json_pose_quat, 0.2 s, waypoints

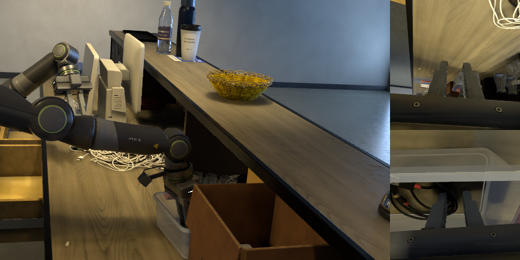R 769 -219 20, 23 0 -97, -19 98 -5, 22. L 534 249 174, 17 -62 -77, 97 26 0, 20. Camera 406 -1380 600, 29 92 -27, 96 -27 9
{"right": {"position": [0.769, -0.219, 0.020], "rotation": [0.114, -0.096, 0.989, -0.012], "gripper": 0.022}, "left": {"position": [0.534, 0.249, 0.174], "rotation": [0.272, 0.573, 0.745, -0.208], "gripper": 0.020}}

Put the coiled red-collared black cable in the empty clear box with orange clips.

{"right": {"position": [0.769, -0.219, 0.025]}}
